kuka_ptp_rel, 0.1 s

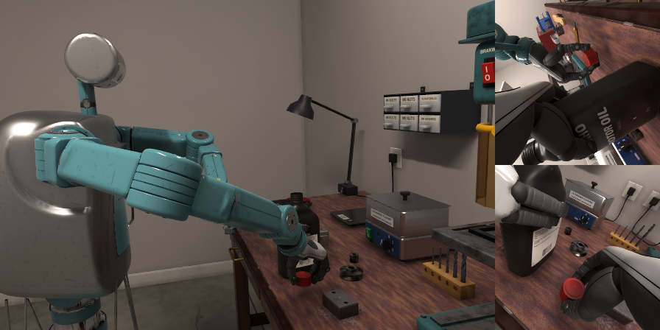R joints 96 54 -112 93 -104 24 -135, 575 -232 48, -7 34 -94, 99 17 -2, 33, tips 15 22 124, 21 70 126, 4 70 125. L joints 94 1 -116 88 -5 -55 34, 605 -109 130, 93 12 -35, -13 99 -1, 49, tips 16 -14 124, 21 -78 125, 3 -78 125. Torso joints 242. Camera 296 -1017 462, 19 97 -16, 98 -21 -6

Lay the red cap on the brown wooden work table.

R: PTP_REL {A1 -0.33, A2 -0.27, A3 -0.36, A4 -0.48, A5 -0.27, A6 -0.69, A7 0.14}
R: GRIP(18.0)
R: SET_thumb({thumb_x 0.0, thumb_y -1.0, thumb_z 0.0})
L: PTP_REL {A1 0.21, A2 0.06, A3 0.08, A4 0.23, A5 0.17, A6 -0.11, A7 -0.11}
L: GRIP(34.2)
SET_torso({t1 -1.2})
